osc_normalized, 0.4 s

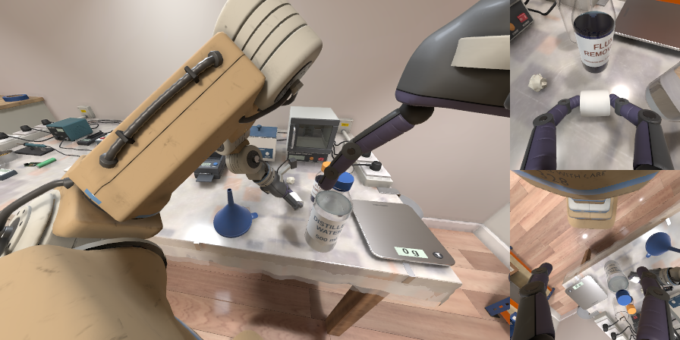R 281 44 297, 0 0 -100, 0 100 0, 126, tips 0 -74 146, 0 74 147. L 469 255 34, 60 -30 -74, -44 -90 0, 37, tips 0 27 146, 0 -26 146. Camera 111 65 422, 56 59 -58, 72 -70 0

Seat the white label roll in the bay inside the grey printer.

[0.001, 0.002, 0.000, 0.000, 0.000, 0.000, -1.00, 0.000, 0.000, 0.000, 0.000, 0.000, 0.000, 0.004, 0.001, 0.034, 0.008, 0.012, 0.028, 0.66, 0.000, 0.000, 0.000, 0.000, 0.000, 0.000]
